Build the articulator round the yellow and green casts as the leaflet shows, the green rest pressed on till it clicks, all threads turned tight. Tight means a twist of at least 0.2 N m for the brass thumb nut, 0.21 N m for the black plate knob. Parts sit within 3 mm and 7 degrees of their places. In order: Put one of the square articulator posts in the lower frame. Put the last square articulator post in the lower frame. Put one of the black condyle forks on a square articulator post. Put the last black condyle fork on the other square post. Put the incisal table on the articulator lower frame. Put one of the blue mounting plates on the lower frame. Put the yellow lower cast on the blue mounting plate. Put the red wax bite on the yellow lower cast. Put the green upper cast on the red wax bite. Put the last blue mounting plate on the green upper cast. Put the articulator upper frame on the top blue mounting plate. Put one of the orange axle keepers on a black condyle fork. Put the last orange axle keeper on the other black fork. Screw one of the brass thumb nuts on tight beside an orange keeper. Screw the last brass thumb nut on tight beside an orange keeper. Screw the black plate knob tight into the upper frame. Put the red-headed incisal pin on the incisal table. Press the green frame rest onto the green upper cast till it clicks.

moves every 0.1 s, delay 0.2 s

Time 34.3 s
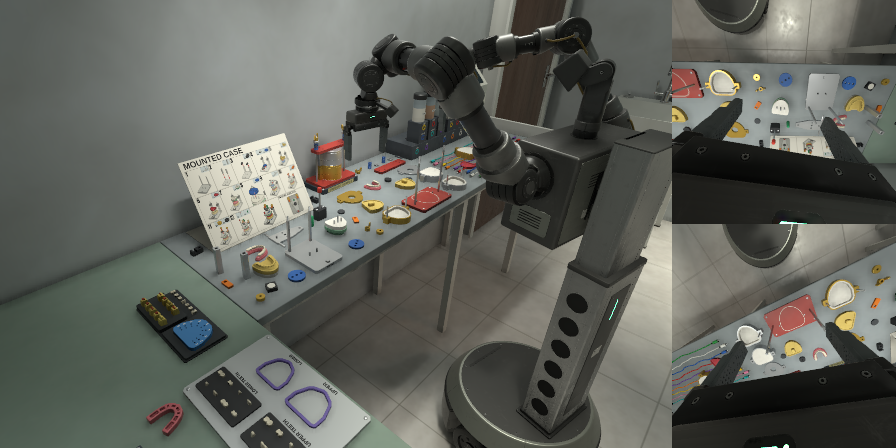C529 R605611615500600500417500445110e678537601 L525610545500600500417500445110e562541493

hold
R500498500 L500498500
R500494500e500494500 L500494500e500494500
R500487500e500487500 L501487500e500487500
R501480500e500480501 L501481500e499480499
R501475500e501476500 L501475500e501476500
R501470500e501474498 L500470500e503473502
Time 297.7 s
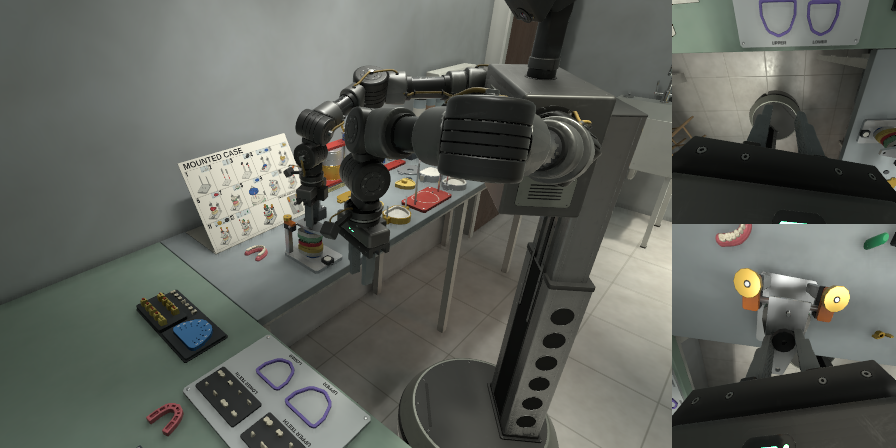C529 R487658530500600500556500583029e528568571 L516629425500600500448500585032e549542377

R500501501500563499500e500503499
R500501501500563500500e500500500
R500501501500562500500e499498500
R500501501500562500500e501501499
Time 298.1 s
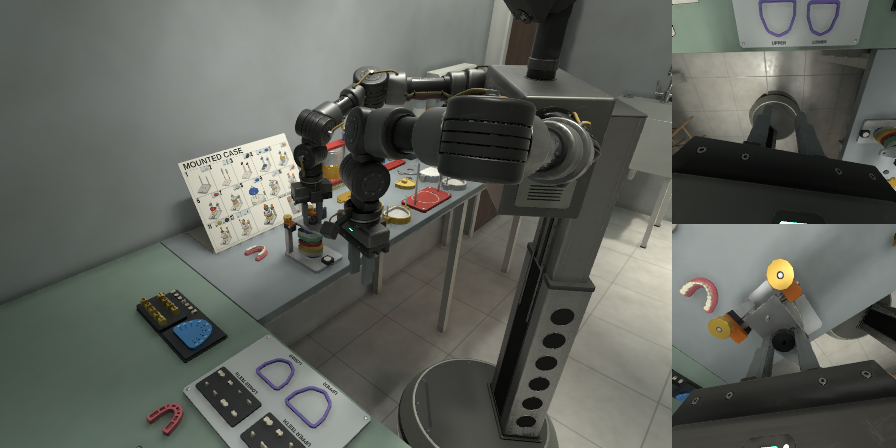C529 R486658530500600500599500516029e528569571 L516629425500600500448500585032e549542377

R500501501500562500500e499501500
R500501501500563500500e500502500
R500501500500563500500e500501499
R500501500500562500500e500498498
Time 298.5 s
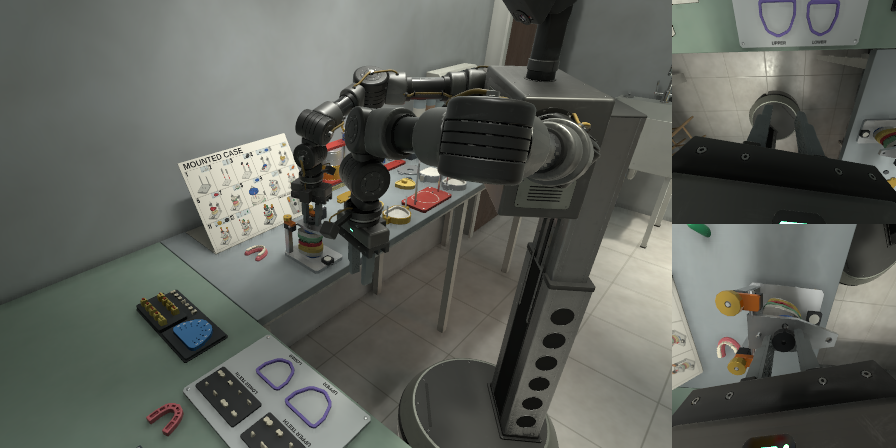C529 R486658530500600500579500439029e528569570 L516629425500600500448500585032e549542377

R500501500500563500500
R500501500499559500500
R500501500499540500500
R500501500499519500500
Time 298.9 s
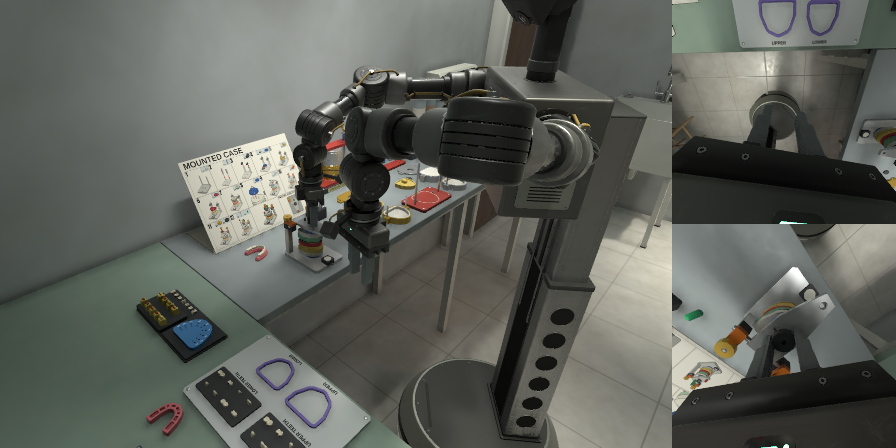C529 R486658531500600500510500401029e528570570 L516629425500600500448500586032e549542377

hold
hold
R500501500
R500501500500499500510
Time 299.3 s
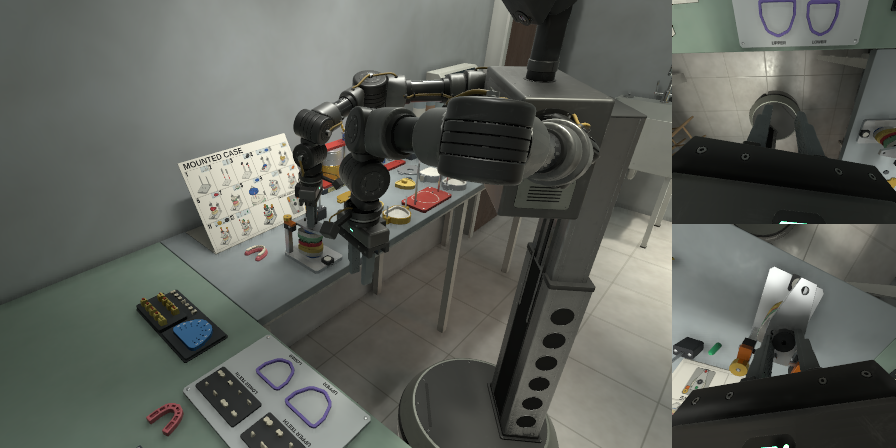C529 R486658531500600500484500401029e528571571 L516629425500600500448500586032e549542377

R500501500500499500507
hold
hold
R500499500500488500500e499493499
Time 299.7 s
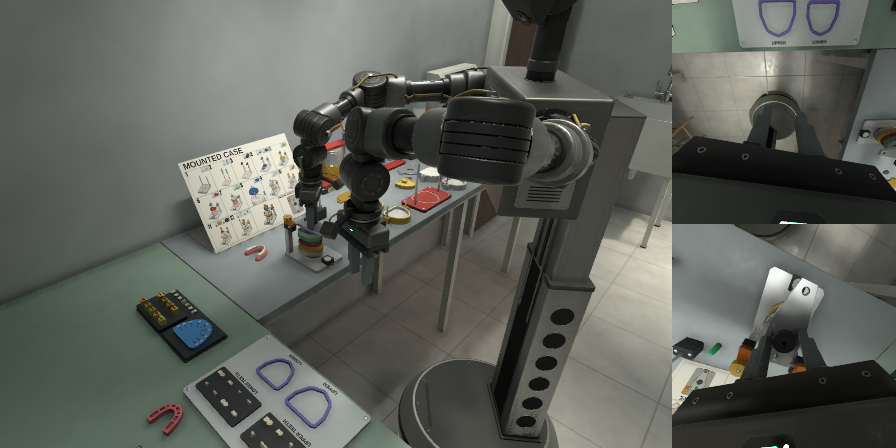C529 R486659531500600500485500401036e528572571 L516629425500600500448500585032e549542377

R500498500500466500500
R501498500500447500500
R501499500500439500500
R501500500500436500500e501484496
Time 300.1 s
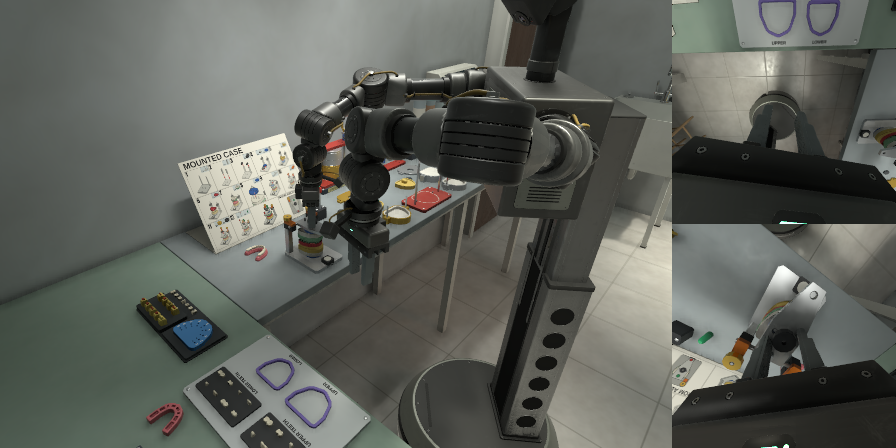C529 R486658531500600500520500402036e528568570 L516629425500600500448500585032e549542377

R500500500500437500500
R500499500500437500500
R500500500500437500500
R500500500500437500500
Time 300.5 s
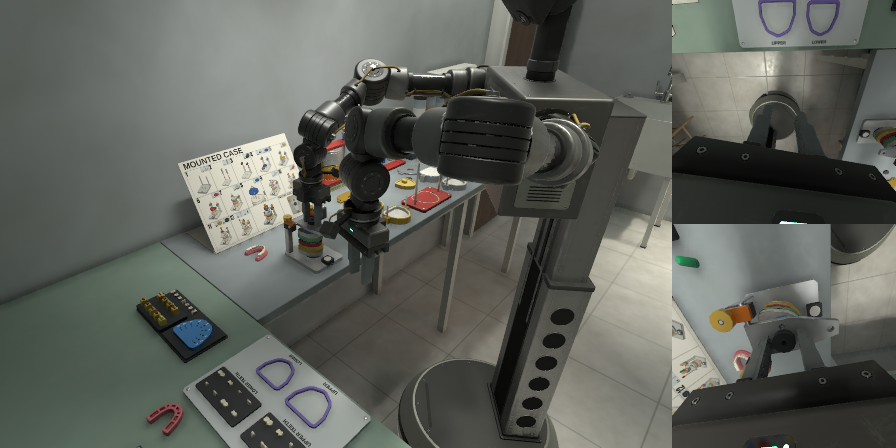C529 R486658531500600500586500449036e528563568 L516629425500600500448500585032e549542377

R500500500500438500500e501493498
R500500501500437500500e500499502
R500500501500437500500
R500500500500437500500e500500501
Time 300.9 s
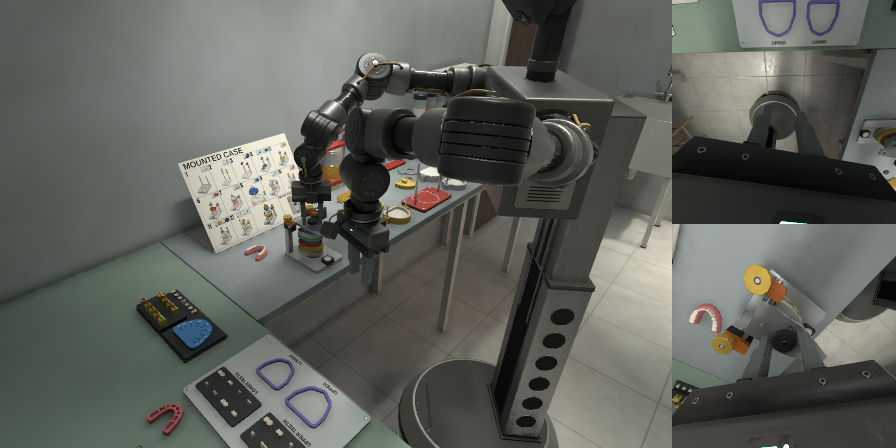C529 R486658531500600500596500528036e529560567 L516629425500600500448500585032e549542377

R500499500500437500500e500501501
R500499500500437500500e500502503
R500500500500437500500e500499500
R500500500500437500500e500499499
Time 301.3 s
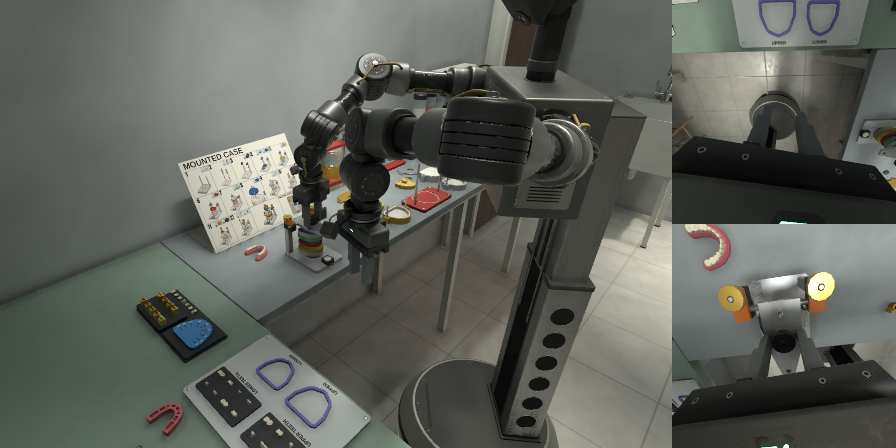C529 R486658531500600500536500593036e529560567 L516629425500600500448500585032e549542377

R500500500500437500500e500499500
R500500500500436500500e500501501
R500500500500436500500e500500501
R500500500500437500500e500500501
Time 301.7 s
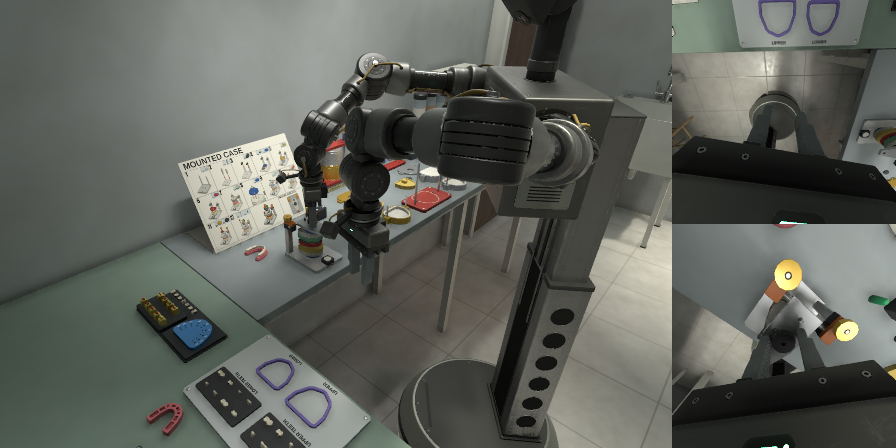C529 R486658531500600500465500594036e529560567 L516629425500600500448500585032e549542377

R501500500500438500500e500499500
R501500500500437500500e500499500
R500499500500437500500e500500501
R500500500500437500500e500501501
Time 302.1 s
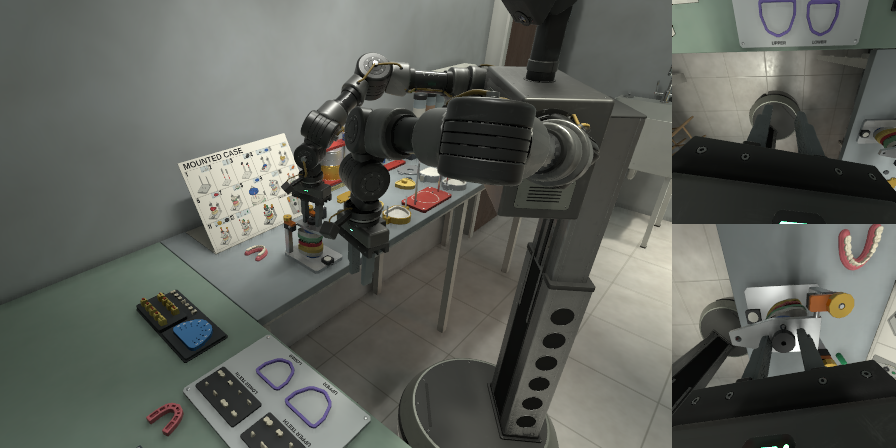C529 R486658531500600500407500538036e529560567 L516629425500600500448500586032e549542377

R500500501500437500500e500500500
R500500500500437500500e500498499
R500499500500437500500
R500500500500449500464
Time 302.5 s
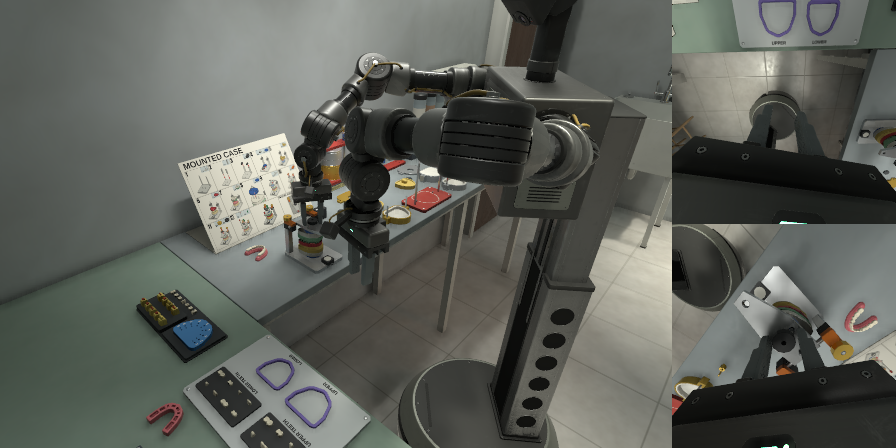C529 R486658531500600500414500449036e529559567 L516629425500600500448500586032e549542377

R500500501500471500500
hold
R500500500500499500500
hold
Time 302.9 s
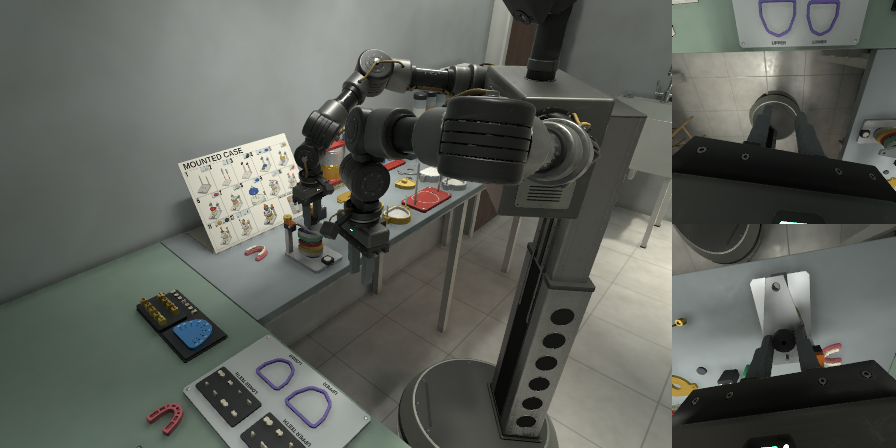C529 R486658531500600500437500422029e529557566 L516629425500600500448500585032e549542377

hold
R500500500500512500500
R500500500500534500500
R500500500500553500500
R500500500500561500500
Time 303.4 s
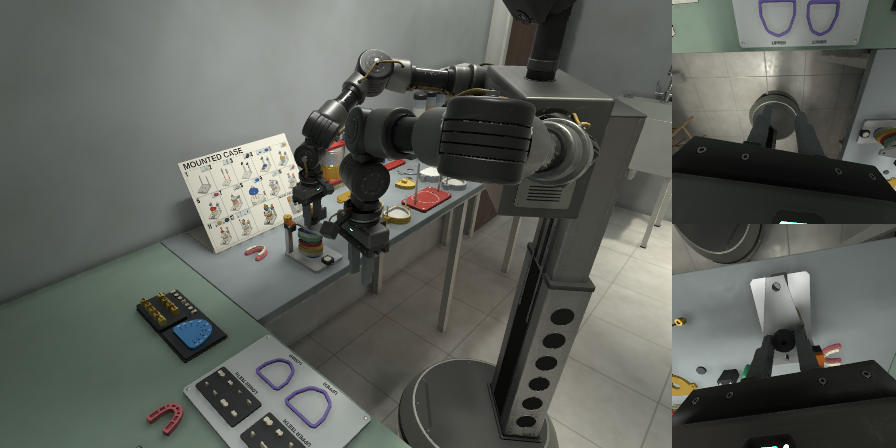C529 R486658531500600500431500428029e529558566 L516629425500600500448500585032e549542377

R500500501500563500500
R500500501500564500500
R500500501500564500500
R500500500500563500500
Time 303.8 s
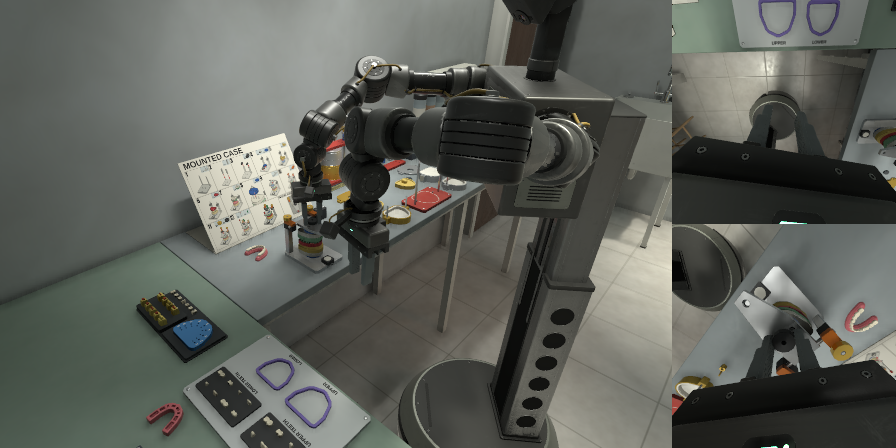C529 R486658531500600500400500498029e528564569 L516629425500600500448500585032e549542377

R500500500500563500500e499510503
R500500500500562500500
R500500500500562500500e500503501
R500500500500563500500e499498501
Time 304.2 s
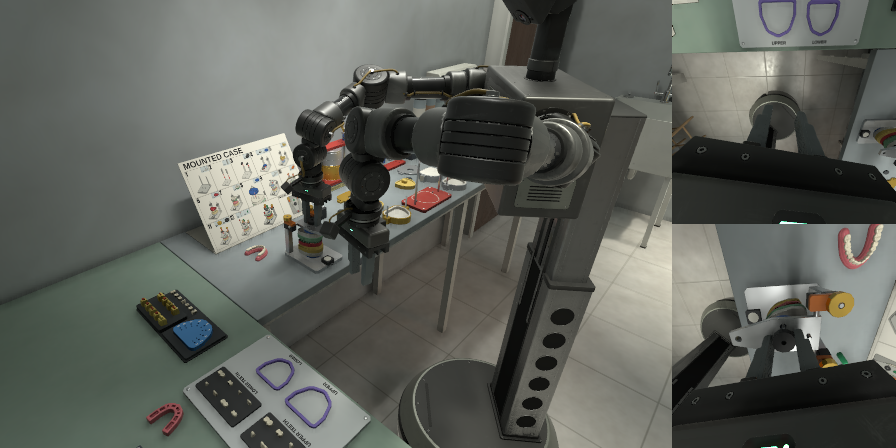C529 R486658531500600500431500572029e528569570 L516629425500600500448500585032e549542377

R500500501500563500500e501497500
R500500501500564500500e500498501
R500500501500563500500e500499501
R500500501500563500500e500501501
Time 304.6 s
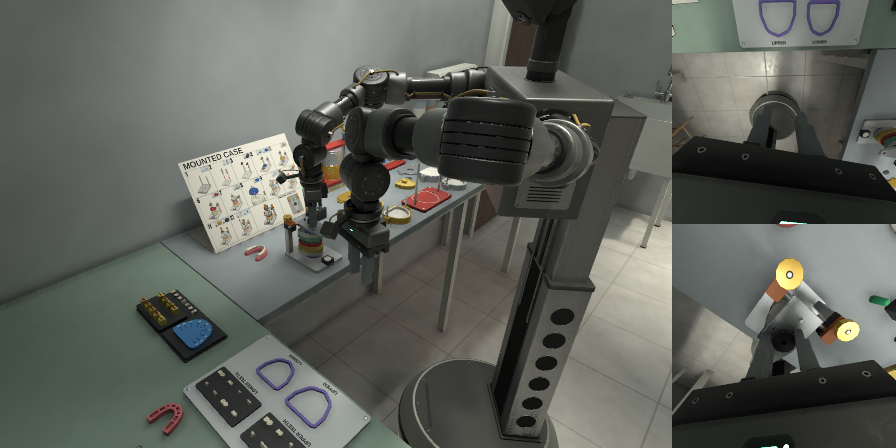C529 R486658531500600500506500600029e528568570 L516629425500600500448500585032e549542377

R500500501500563500500e500500501
R500500501500563500500e500500501
R500500501500563500500e501499500
R500500501500564500500e500501499
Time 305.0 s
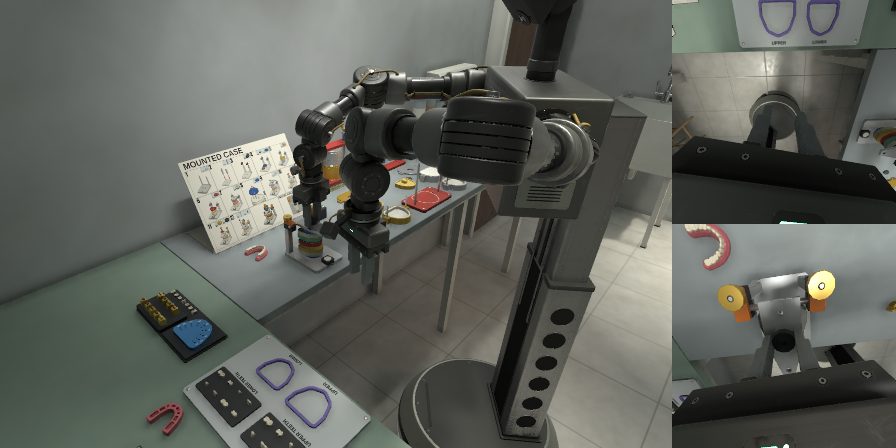C529 R486658530500600500583500556029e528568571 L516629425500600500448500585032e549542377

R500500501500563500500e500501499 Le500500500
R500500501500562500500e501500500
R500500501500563500500e499500500
R500500501500563500500e500499500 Le501498499
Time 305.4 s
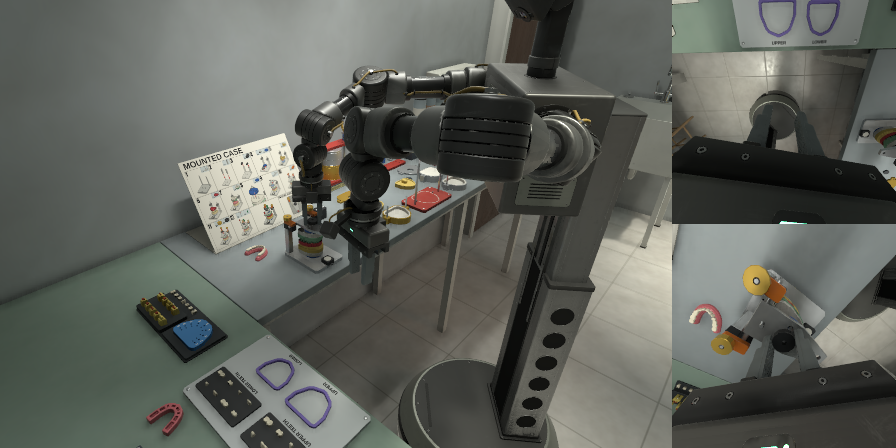C529 R486658531500600500597500477029e528569571 L516629425500600500448500585032e549542377

R500500500500563500500e500500500
R500500500500563500500e500500500
R500500500500563500500
R500500500500563500500e501505500
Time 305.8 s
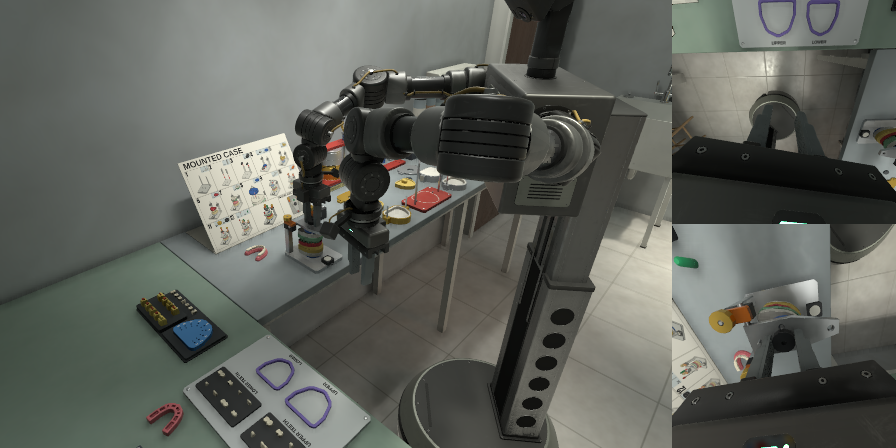C529 R486659531500600500549500413029e528569571 L516629425500600500448500585032e549542377

R500500501500550500500
R500500501500528500500
R500500500500510500500
hold
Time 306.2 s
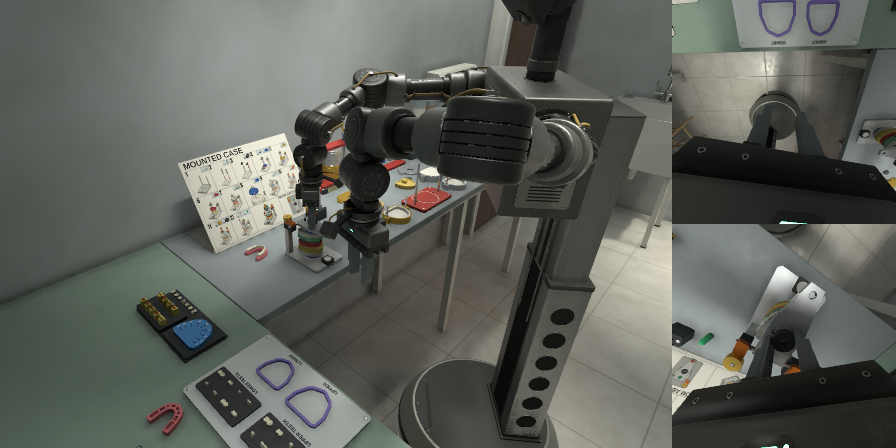C529 R486659531500600500489500401029e528571571 L516629425500600500448500586032e549542377

hold
R500500500500500500510
R500500500500500500507
hold
hold
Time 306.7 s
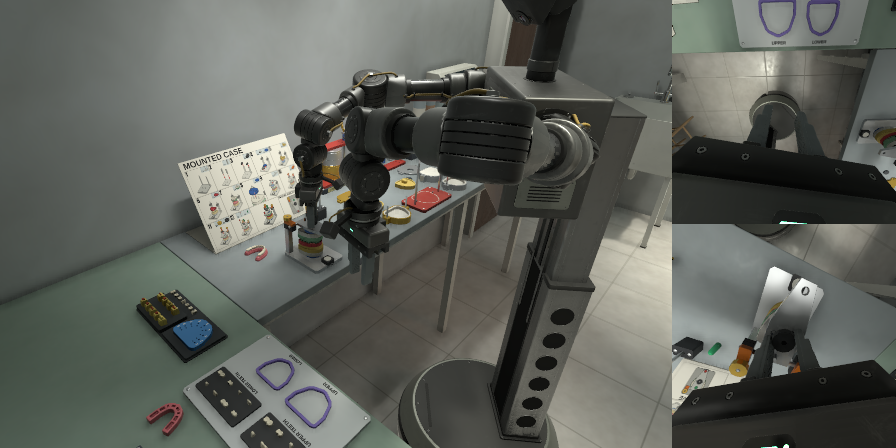C529 R486659531500600500484500401029e528571571 L516629425500600500448500586032e549542377

R500500500500496500500
R501500501500477500500
R501499500500456500500
R500499500500441500500
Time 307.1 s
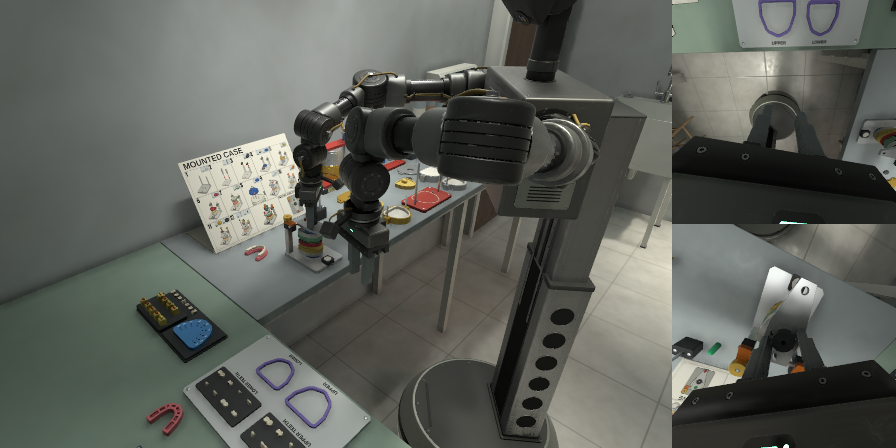C529 R486659531500600500488500401036e528570571 L516629425500600500448500585032e549542377

R500499500500437500500e501483495
R500500500500436500500
R500500500500437500500
R500500500500438500500
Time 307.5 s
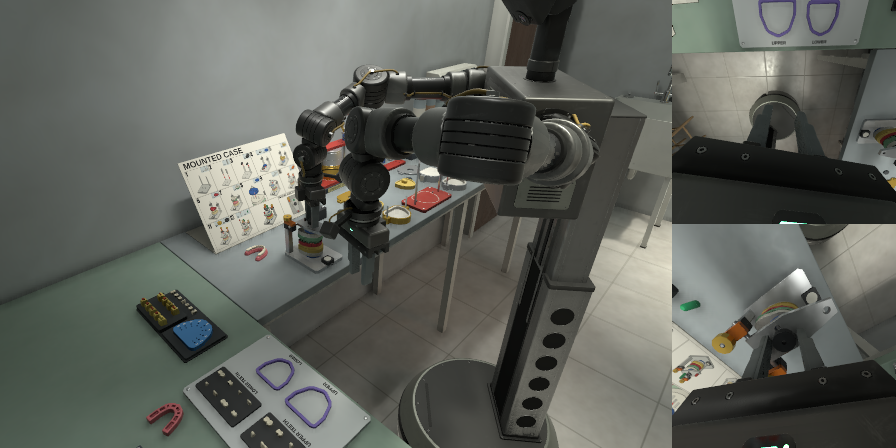C529 R486659531500600500558500419036e528565569 L516629425500600500448500585032e549542377

R500499501500438500500
R501500501500437500500e501491497
R500500500500437500500e501494498
R500500500500437500500e500500500
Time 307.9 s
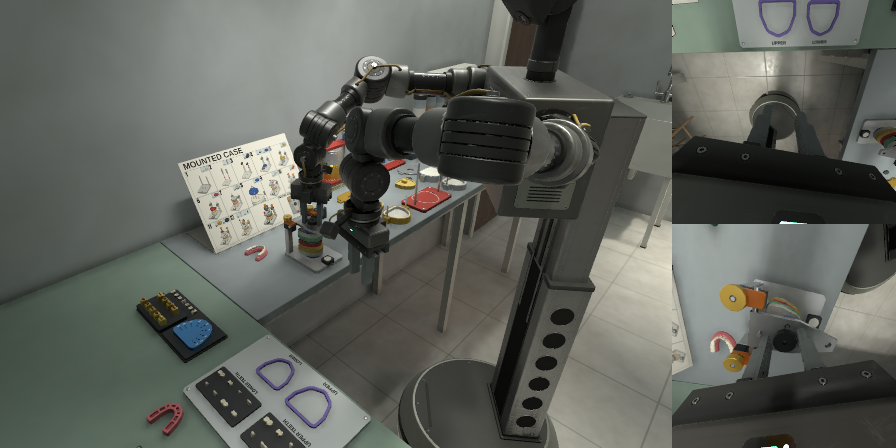C529 R486659531500600500599500487036e529560568 L516629425500600500448500585032e549542377

R500499500500437500500e500500500
R500499500500437500500e500499501
R500500500500437500500e500499501
R500500500500437500500e500500500
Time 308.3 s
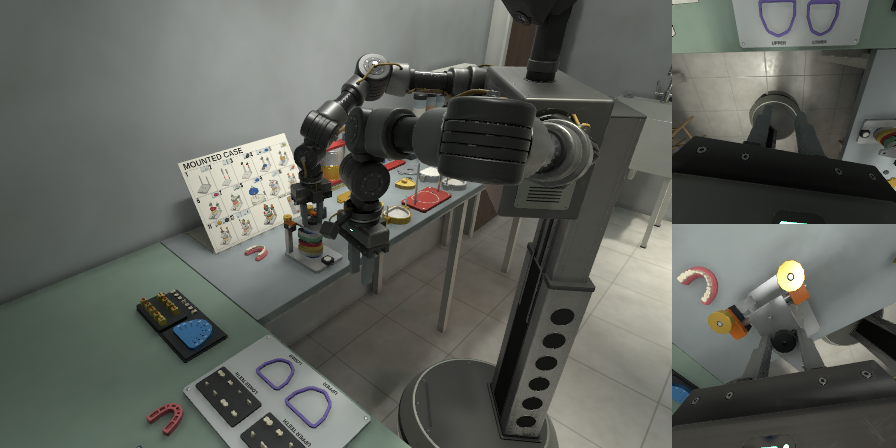C529 R486658531500600500577500564036e529560567 L516629425500600500448500586032e549542377

R500500500500437500500e500500501
R500500500500437500500e500500501
R500500500500437500500e500499501
R500500500500437500500e500499501
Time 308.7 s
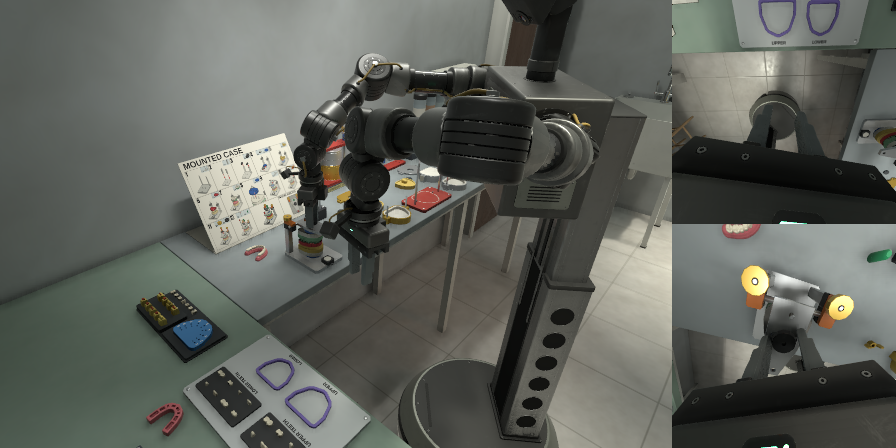C529 R486659531500600500505500600036e529560567 L516629425500600500448500585032e549542377

R501500500500437500500e500500501
R500500500500437500500e500500501
R500500500500437500500e500500501
R500500500500437500500e500500500
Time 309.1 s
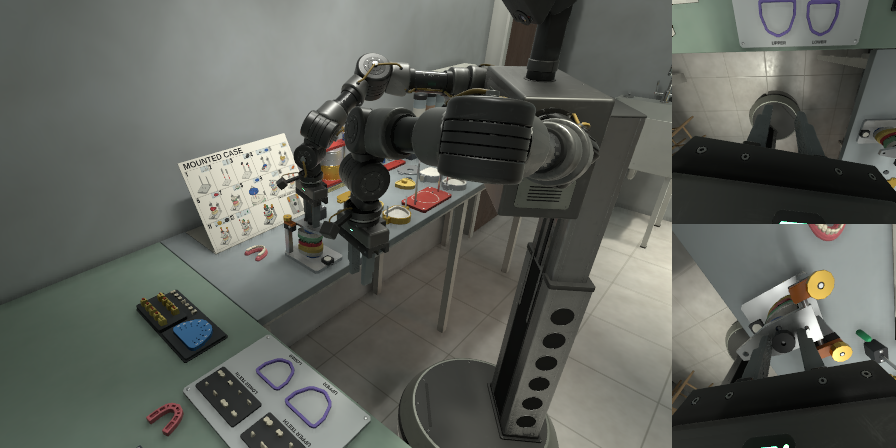C529 R486659531500600500430500572036e529560567 L516629425500600500448500585032e549542377

R500500500500437500500e500500501
R500500500500437500500e500500501
R500499500500436500500
R501500500500436500500
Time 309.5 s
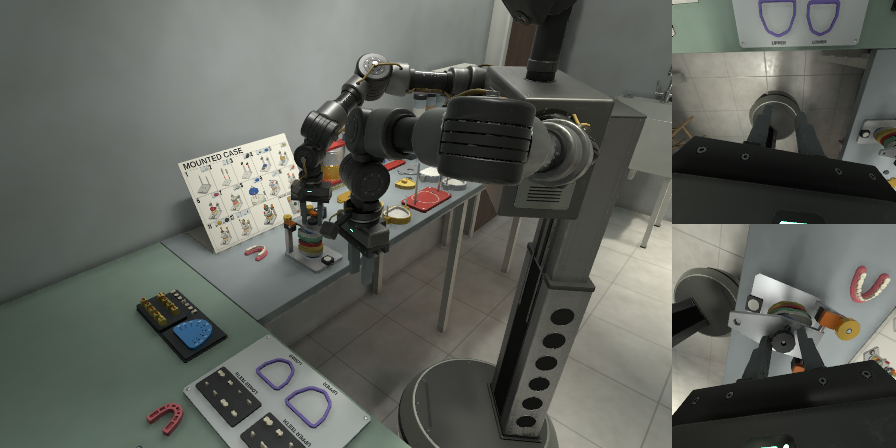C529 R486659531500600500400500498036e529560567 L516629425500600500448500585032e549542377

R501499501500440500464
R501500501500460500500
hold
R500500500
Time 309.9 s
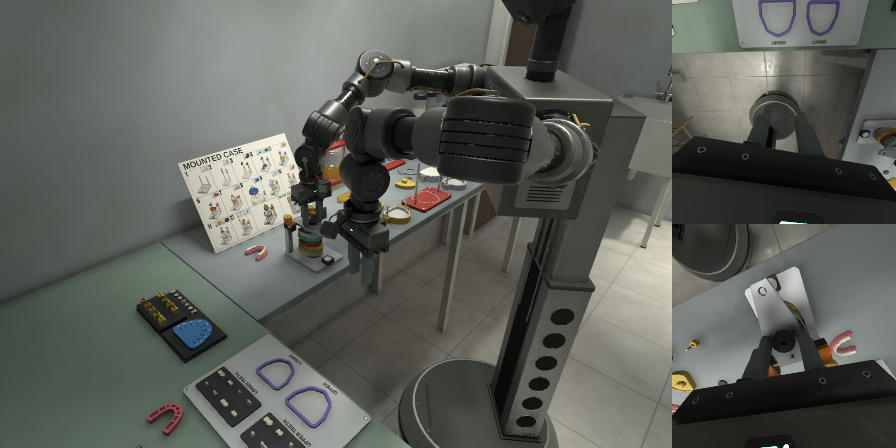C529 R486658531500600500435500424030e529556565 L516629425500600500448500585032e549542377

R500500500500504499500
R500500500500523500500
R500500500500544500500
R500500500500559500500
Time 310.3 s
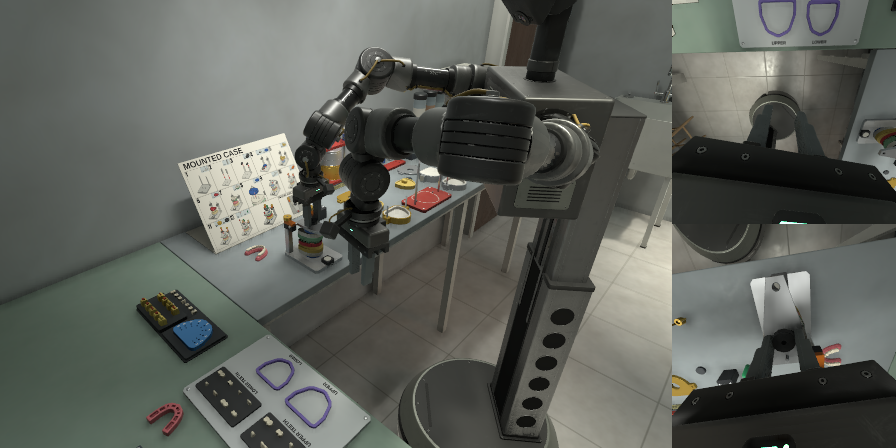C529 R486658531500600500431500428029e529556565 L516629425500600500448500586032e549542377

R500500500499563500500
R500500501499563500500
R500500500500563500500
R500500500500563500500
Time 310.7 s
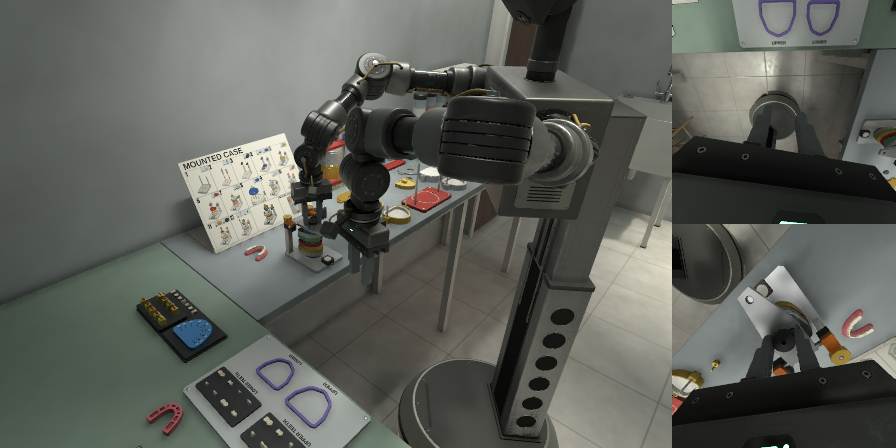C529 R486658531500600500401500488029e528562568 L516629425500600500448500585032e549542377

R500500500500563500500
R500500501499563500500
R500500500500562500500e499509502
R500500500500563500500e500504500
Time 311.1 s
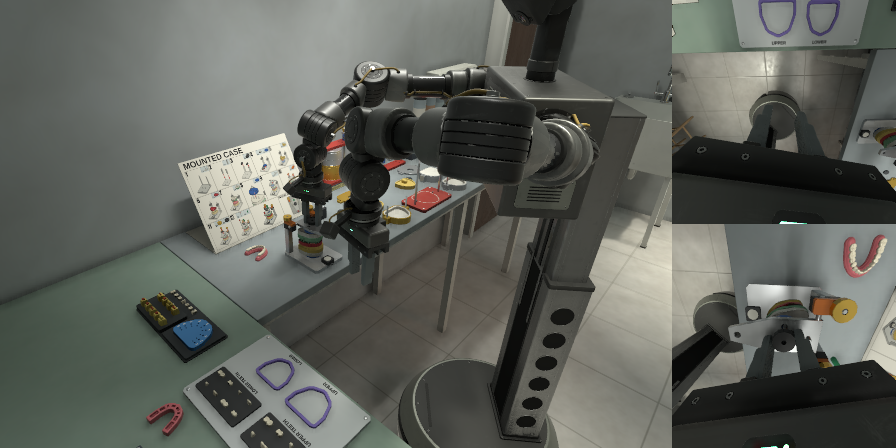C529 R486659531500600500431500572029e528568570 L516629425500600500448500585032e549542377

R500500500500562500500e499499500
R500500500500563500500e500500500
R500500501500563500500e499498501
R500500501500563500500e500501501
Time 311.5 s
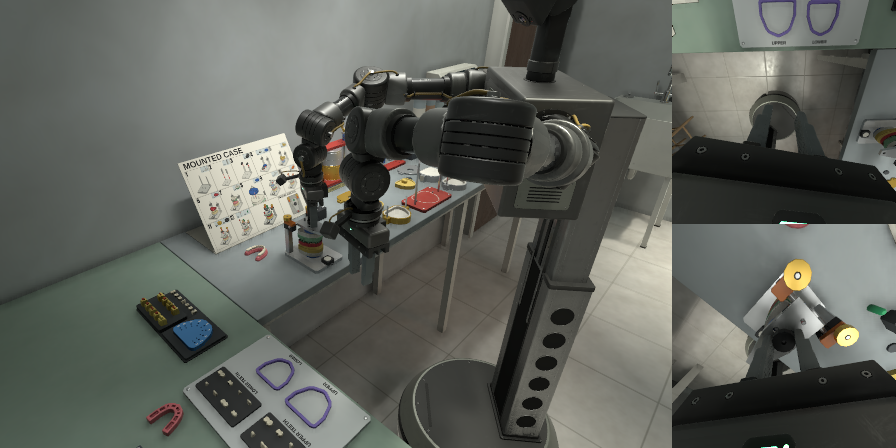C529 R487659531500600500495500600029e528569570 L516629425500600500448500585032e549542377

R500500501500562500500e500501501
R500500501500563500500e500500501
R500500501500564500500e499498501
R500500501500563500500e500501501
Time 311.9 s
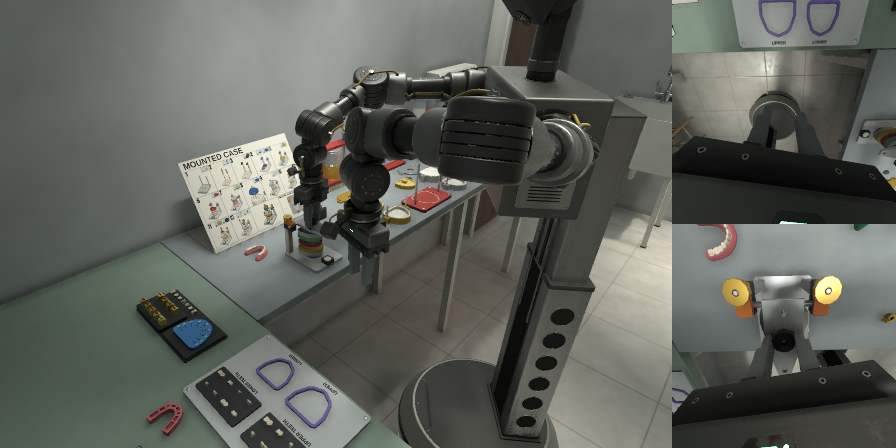C529 R487659530500600500570500571029e528569571 L516629425500600500448500585032e549542377

R500500501500564500500e500501501
R500500501500563500500e501500500
R500500501500563500500e501499500
R500500501500563500500e500500498
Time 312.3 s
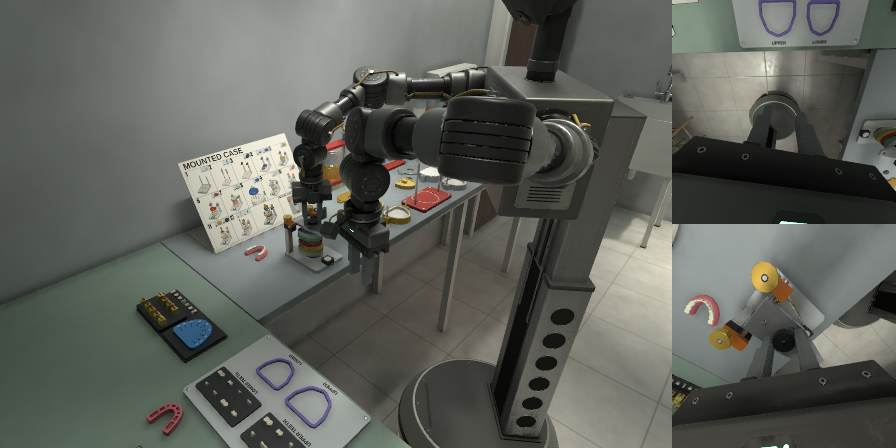C529 R486659530500600500600500497029e528569571 L516629425500600500448500585032e549542377

R500500501500563500500e500499498 Le500501500
R500500501500563500500e501500500
R500501500500564500500e501503500
R500500500500563500500
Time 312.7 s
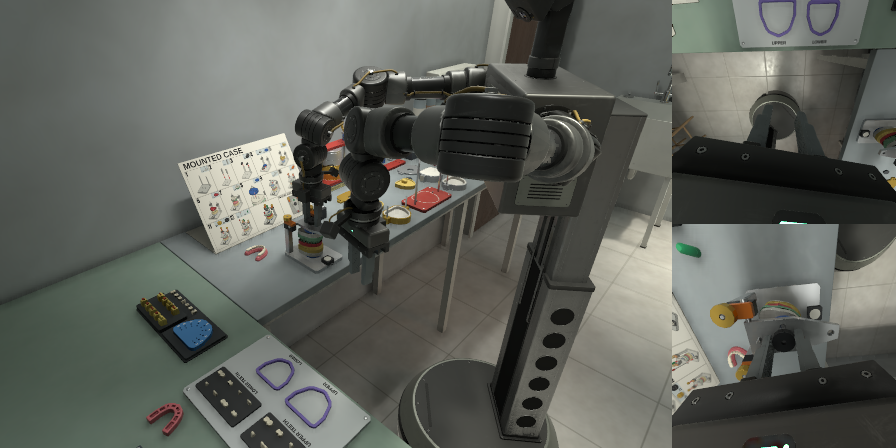C529 R486659531500600500566500425029e528569571 L516629425500600500448500586032e549542377

R500500500500559500500
R500500500500540500500
hold
R500500500500504500500
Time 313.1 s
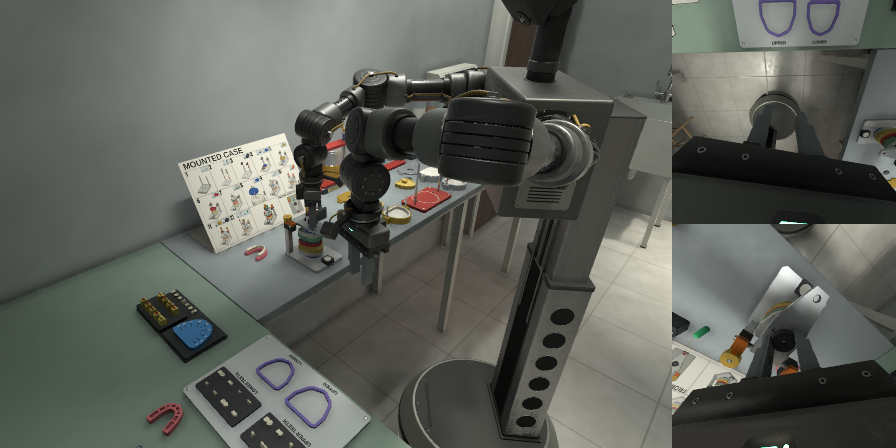C529 R486659531500600500493500400029e528572571 L516629425500600500448500586032e549542377

hold
hold
R500500500500500500510
R500500500500500500507
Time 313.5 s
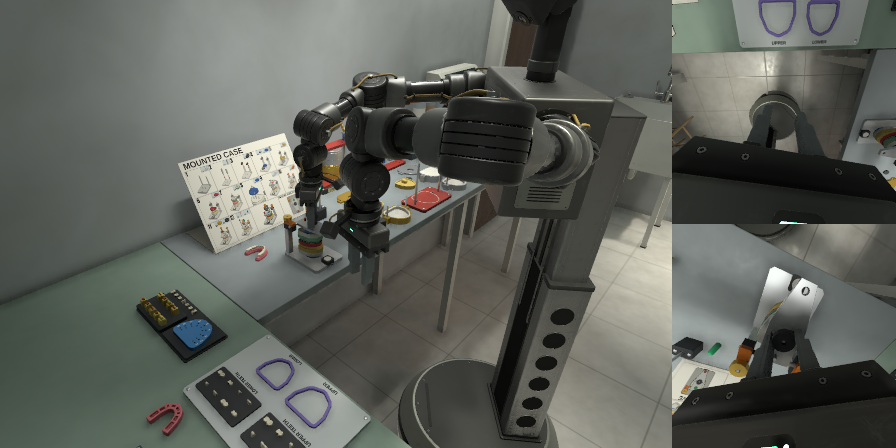C529 R486659531500600500485500401029e528572571 L516629425500600500448500585032e549542377

hold
hold
R500500500500488500500e499495499
R500500500500466500500
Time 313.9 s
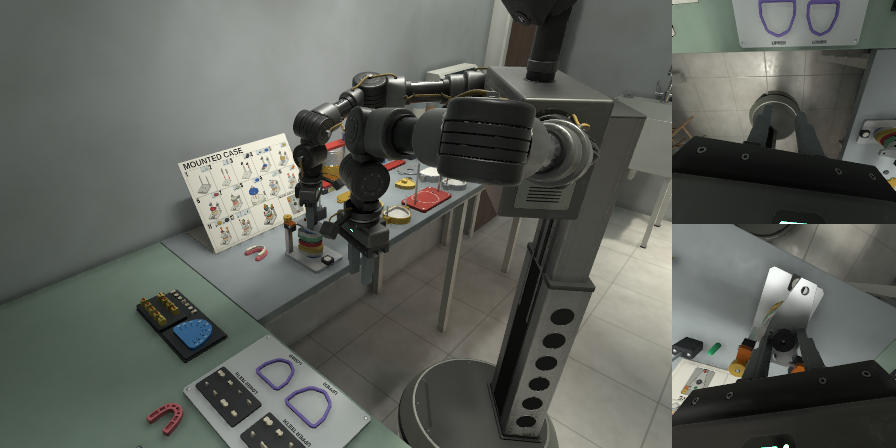C529 R486659531500600500485500401036e528572571 L516629425500600500448500585032e549542377

R500500500500447500500
R501500500500438500500e500485498
R501499501500437500500
R501499501500437500500
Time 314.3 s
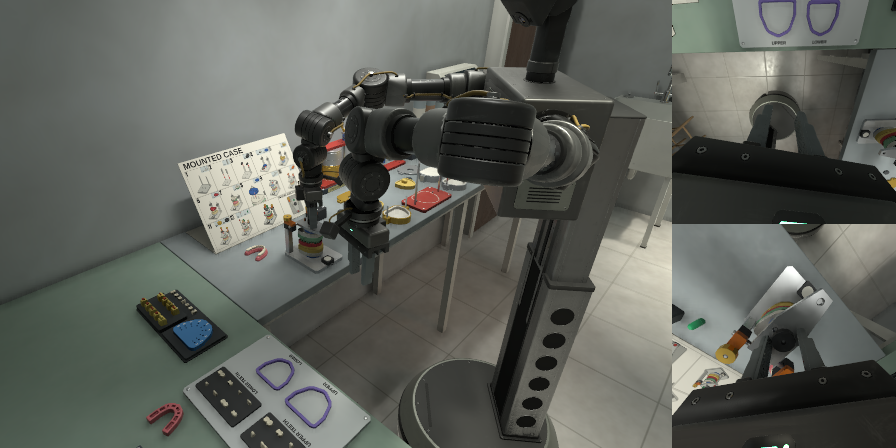C529 R486659531500600500540500408036e528568570 L516629425500600500448500585032e549542377

R500500500500437500500
R500500500500436500500e502482491
R499500500500437500500
R500499501500438500500e501491497
